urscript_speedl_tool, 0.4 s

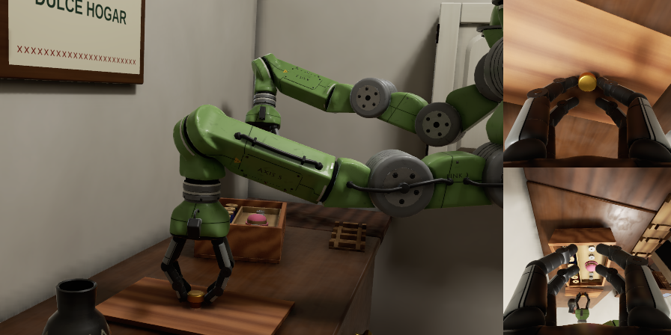R 31 189 1473, -3 94 -34, 100 0 -9, 26, tips 19 -21 147, 18 21 147, -18 21 146, -18 -21 147. L -71 327 892, 0 100 0, -100 0 6, 25, tips 18 20 147, 18 -20 147, -18 -20 147, -18 21 146. Base. Camera 359, 1 14 99, 100 -5 0

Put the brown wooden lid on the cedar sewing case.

speedl(in_tool([0.000, 0.000, 0.000, 0.00, 0.00, 0.00]), a=5) # right
rq_move(201) # right
set_thumb([0.000, 0.000, 0.000]) # right
set_index([0.000, 0.000, 0.000]) # right
set_middle([0.000, 0.000, 0.000]) # right
set_ring([0.000, 0.000, 0.000]) # right
speedl(in_tool([0.000, 0.000, 0.000, 0.00, 0.00, 0.00]), a=5) # left
rq_move(238) # left
set_thumb([0.000, -0.010, -0.006]) # left
set_index([0.000, 0.017, -0.008]) # left
set_middle([0.000, 0.017, -0.007]) # left
set_ring([0.000, -0.017, -0.007]) # left
set_base([0.000, 0.000, 0.000])
